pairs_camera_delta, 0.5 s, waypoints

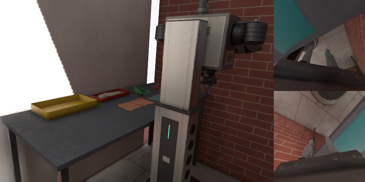R 521 4 1455, -6 89 44, -100 -3 -9, 40. L 511 -26 1580, -3 100 4, 100 2 9, 41. Base. Camera 448, 4 -97 -25

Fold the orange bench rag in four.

R: position x=-2 y=-1 z=-3 rotation rx=+0.2 ry=+0.0 rz=-0.1 | L: position x=-2 y=-1 z=-2 rotation rx=+0.2 ry=+0.0 rz=-0.2 | base forward=-105 left=+0 turn_left=+0.1
